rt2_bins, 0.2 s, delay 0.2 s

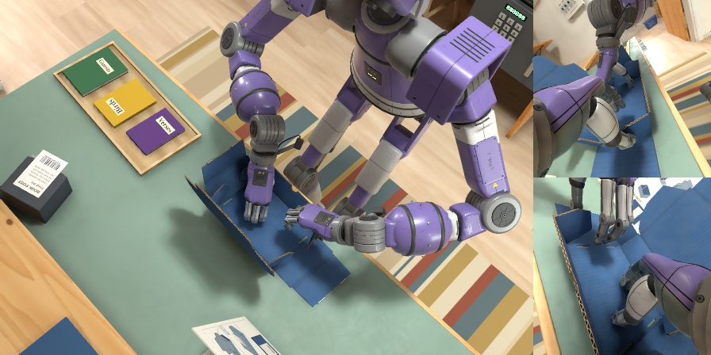R 384 -10 752, 0 0 -100, 80 60 0, 50, tips 12 14 124, 20 79 125, 4 79 125, -13 81 122. L 362 120 795, 4 -20 -98, -19 96 -21, 53, tips 15 -12 124, 21 -80 126, 4 -80 125, -13 -81 122. Base. Camera 961 435 2167, -40 -30 -87, -70 71 7

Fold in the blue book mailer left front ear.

0 128 128 128 128 128 128 120 128 128 128 128 128 128 128 128 128 128 128 128 124 108 124 127 129 122 124 128 128 128 128 128 128 128 128 128 128 128 128 128 128 128
